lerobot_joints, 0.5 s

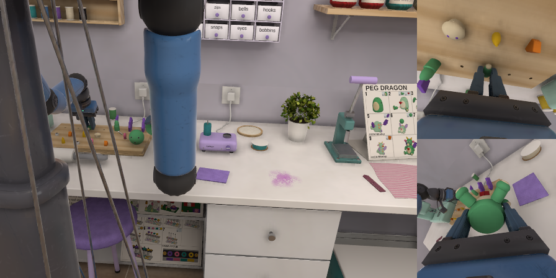R joints -14 1 96 44 -44 165, 570 22 129, 63 66 -40, 44 -73 -52, 72. L joints 15 30 60 1 -69 -3, 673 373 39, 36 7 -93, -21 98 0, 17. Torso joints 676. Base. Camera -530 -437 626, 88 21 -42, 25 -97 4
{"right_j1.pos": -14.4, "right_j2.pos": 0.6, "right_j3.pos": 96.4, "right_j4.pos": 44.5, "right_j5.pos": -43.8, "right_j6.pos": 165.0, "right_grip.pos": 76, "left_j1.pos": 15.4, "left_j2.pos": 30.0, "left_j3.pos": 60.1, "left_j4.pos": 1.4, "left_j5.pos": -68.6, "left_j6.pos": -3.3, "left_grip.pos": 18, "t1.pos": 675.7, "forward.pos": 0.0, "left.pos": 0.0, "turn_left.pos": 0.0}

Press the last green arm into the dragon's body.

{"right_j1.pos": -14.4, "right_j2.pos": 0.5, "right_j3.pos": 96.6, "right_j4.pos": 44.7, "right_j5.pos": -43.7, "right_j6.pos": 164.8, "right_grip.pos": 65, "left_j1.pos": 15.1, "left_j2.pos": 28.5, "left_j3.pos": 68.8, "left_j4.pos": 3.0, "left_j5.pos": -76.2, "left_j6.pos": -0.1, "left_grip.pos": 0, "t1.pos": 675.8, "forward.pos": -0.1, "left.pos": 0.0, "turn_left.pos": 0.0}
